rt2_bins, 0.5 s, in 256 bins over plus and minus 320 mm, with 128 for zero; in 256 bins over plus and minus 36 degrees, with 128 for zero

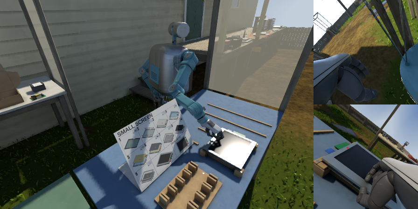R -134 -750 893, 16 -6 -98, 30 -95 11, 6, tips 18 31 107, 18 61 108, 6 44 64. L 90 256 565, 0 0 -100, -98 21 0, 40, tips 15 -19 125, 21 -75 125, 4 -75 126. Base. Camera -743 -1227 1552, 38 78 -50, 89 -46 -4

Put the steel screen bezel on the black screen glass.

0 128 128 128 128 128 128 197 128 125 128 128 133 128 128 128 131 128 128 128 128 128 128 147 128 128 128 128 128 128 128 128 128 128 128 128
